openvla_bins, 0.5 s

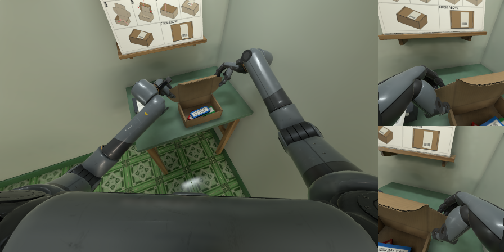R 164 -248 725, -47 58 67, -27 -82 51, 36, tips 17 20 124, 26 73 125, 6 73 124, -13 40 67. L -90 -169 673, 52 21 83, 43 77 -46, 36, tips 17 -21 124, 26 -73 125, 6 -73 125, -13 -40 67. Base. Head 2 58. Camera 1446, 0 -53 -85

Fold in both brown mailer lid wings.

128 128 129 128 128 128 97 128 128 128 128 128 128 128 128 128 128 128 128 128 128 128 128 128 128 96 128 128 128 128 128 128 128 128 128 128 128 128 128 128 128 128 128
